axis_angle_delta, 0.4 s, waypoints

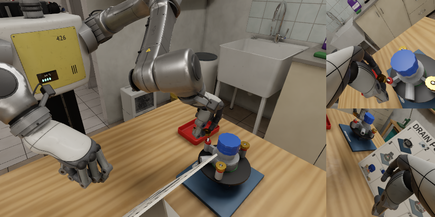R 601 -178 132, 0 0 -100, 90 43 0, 23, tips 15 24 122, 17 78 124, 7 47 80, -11 44 71. L 721 119 137, -1 0 -100, -14 -99 0, 10, tips 17 -33 122, 18 -70 124, 7 -48 72, -11 -45 63. Base. Camera 899 -278 477, -55 65 -53, 76 65 0

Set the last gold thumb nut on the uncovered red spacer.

right position: -0.1 0.0 0.0; gripper: 2.2; thumb: 0.0 0.0 0.0; index: 0.0 0.0 0.0; middle: 0.0 0.0 0.0; ring: 0.0 0.0 0.0
left position: 0.8 0.2 -0.8; rotation: 0.29 -0.94 -0.18 0.6; gripper: 0.0; thumb: 0.0 -0.4 -0.1; index: 0.0 0.3 -0.1; middle: 0.0 0.0 0.0; ring: 0.0 0.0 0.0
base: 0.0 0.0 0.0
